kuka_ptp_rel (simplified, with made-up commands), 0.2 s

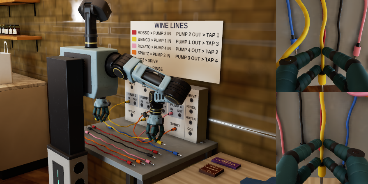R joints 34 73 -73 136 55 -77 64, 270 -236 76, -5 0 -100, 100 0 -5, 1, tips 19 -7 132, 19 10 132, -19 10 131, -19 -9 131. L joints 38 72 -77 136 54 -77 65, 273 232 76, -4 0 -100, -100 2 4, 1, tips 19 8 132, 19 -9 132, -19 -9 132, -19 10 131. Torso joints 833. Base. Camera -872 -1325 663, 67 71 -21, 73 -68 1

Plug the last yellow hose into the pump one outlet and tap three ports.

R: PTP_REL {A1 2.89, A2 -3.33, A3 1.22, A4 2.00, A5 2.92, A6 -6.01, A7 -3.72}
R: GRIP(0.0)
R: SET_thumb({thumb_x 0.0, thumb_y 2.0, thumb_z -1.5})
R: SET_index({index_x 0.0, index_y -3.5, index_z -2.0})
R: SET_middle({middle_x 0.0, middle_y -3.5, middle_z -1.9})
R: SET_ring({ring_x 0.0, ring_y 3.5, ring_z -1.9})
L: PTP_REL {A1 2.69, A2 -0.24, A3 1.80, A4 1.95, A5 3.82, A6 -3.82, A7 -6.10}
L: GRIP(0.0)
L: SET_thumb({thumb_x 0.0, thumb_y -1.9, thumb_z -1.1})
L: SET_index({index_x 0.0, index_y 3.6, index_z -2.1})
L: SET_middle({middle_x 0.0, middle_y 3.0, middle_z -1.9})
L: SET_ring({ring_x 0.0, ring_y -3.5, ring_z -1.9})
